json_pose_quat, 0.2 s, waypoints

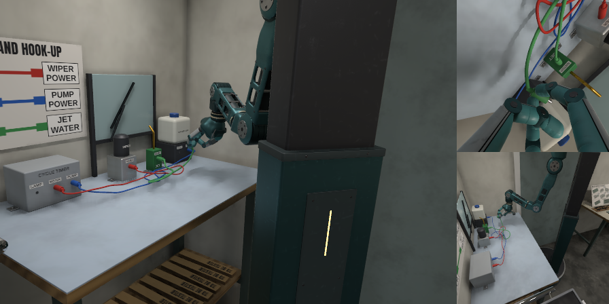R 513 114 105, 51 49 -71, 45 56 70, 21, tips 0 30 105, 11 7 150, -11 7 150. Base. Camera -666 398 391, 91 -33 -24, -33 -94 5
{"arm": {"position": [0.513, 0.114, 0.105], "rotation": [0.165, 0.323, 0.866, 0.343], "gripper": 0.021, "thumb": [0.000, 0.030, 0.105], "index": [0.011, 0.007, 0.150], "middle": [-0.011, 0.007, 0.150]}, "base": [0.000, 0.000, 0.000]}

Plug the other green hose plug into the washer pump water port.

{"arm": {"position": [0.551, 0.101, 0.098], "rotation": [0.160, 0.368, 0.856, 0.326], "gripper": 0.006, "thumb": [0.000, 0.029, 0.105], "index": [-0.003, -0.002, 0.140], "middle": [0.003, -0.002, 0.140]}}
